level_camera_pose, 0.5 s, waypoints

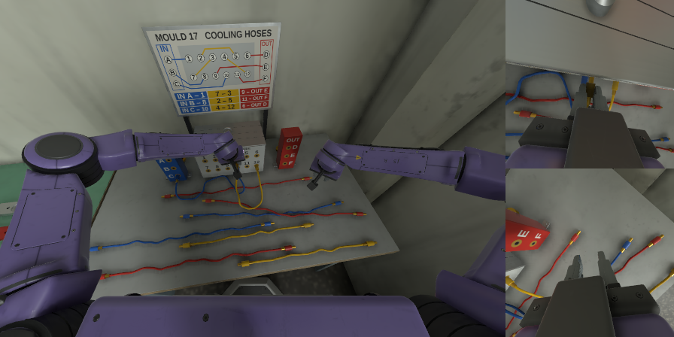R 271 539 389, 21 92 34, 85 0 -52, 31. L -70 556 470, 10 90 42, 98 -17 13, 15. Base. Head 0 52. Camera 1538, 0 79 62, 100 0 0
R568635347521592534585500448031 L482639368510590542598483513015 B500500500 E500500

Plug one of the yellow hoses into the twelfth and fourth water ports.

L482639372510590543598483513000 E501499
